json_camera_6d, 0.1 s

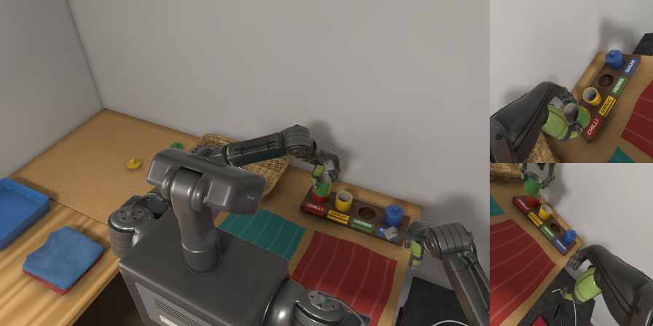R 416 227 970, 5 74 67, 24 -66 72, 43, tips 15 18 124, 24 76 126, 6 76 125, -10 40 66, -22 39 59. L 238 54 1171, 4 75 66, -81 41 -41, 42, tips 15 -16 124, 24 -72 125, 7 -75 125, -10 -43 56, -22 -42 51. Base. Camera 971, -5 -75 -66
{"right": {"position": [0.416, 0.227, 0.970], "rotation": [-0.970, -0.125, 0.207, 0.238, -0.655, 0.717], "gripper": 0.043, "thumb": [0.015, 0.018, 0.124], "index": [0.024, 0.076, 0.126], "middle": [0.006, 0.076, 0.125], "ring": [-0.010, 0.040, 0.066], "little": [-0.022, 0.039, 0.059]}, "left": {"position": [0.238, 0.054, 1.171], "rotation": [0.580, 0.522, -0.625, -0.814, 0.411, -0.411], "gripper": 0.042, "thumb": [0.015, -0.016, 0.124], "index": [0.024, -0.072, 0.125], "middle": [0.007, -0.075, 0.125], "ring": [-0.010, -0.043, 0.056], "little": [-0.022, -0.042, 0.051]}, "base": [0.000, 0.000, 0.000]}

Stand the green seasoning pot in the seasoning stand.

{"right": {"position": [0.416, 0.227, 0.970], "rotation": [-0.970, -0.125, 0.207, 0.238, -0.656, 0.717], "gripper": 0.043, "thumb": [0.015, 0.017, 0.124], "index": [0.024, 0.076, 0.126], "middle": [0.006, 0.075, 0.125], "ring": [-0.010, 0.040, 0.066], "little": [-0.021, 0.039, 0.059]}, "left": {"position": [0.286, 0.061, 1.160], "rotation": [0.536, 0.538, -0.651, -0.843, 0.385, -0.376], "gripper": 0.027, "thumb": [0.016, -0.041, 0.118], "index": [0.023, -0.061, 0.123], "middle": [0.007, -0.063, 0.121], "ring": [-0.010, -0.043, 0.056], "little": [-0.022, -0.042, 0.051]}, "base": [0.000, 0.000, 0.000]}
